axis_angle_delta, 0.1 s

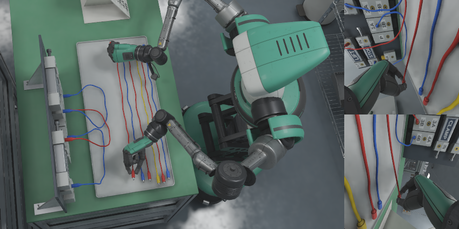R 579 -286 60, 26 -81 -53, 96 29 3, 1, tips 14 36 125, 16 58 126, 7 45 66, -10 42 58, -22 42 52. L 584 218 55, 14 83 -53, -99 15 -4, 0, tips 15 -36 124, 16 -59 126, 7 -44 65, -10 -42 58, -22 -41 53. Base. Camera 720 570 1592, -19 -33 -93, -97 20 13

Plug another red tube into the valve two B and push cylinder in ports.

right position: 0.1 1.2 2.6; rotation: 0.00 0.00 1.00 8.5; gripper: 0.0; thumb: 0.1 0.8 -0.2; index: 0.1 -0.7 -0.2; middle: 0.0 0.0 -0.1; ring: 0.0 0.0 0.1; little: 0.1 -0.1 0.1
left position: 0.1 -1.5 1.3; rotation: -0.05 -0.05 -1.00 9.5; thumb: 0.1 -0.7 -0.2; index: 0.1 0.6 -0.2; middle: 0.0 0.0 0.0; ring: 0.0 -0.1 -0.1; little: 0.1 -0.1 0.0
base: 0.0 0.0 0.0
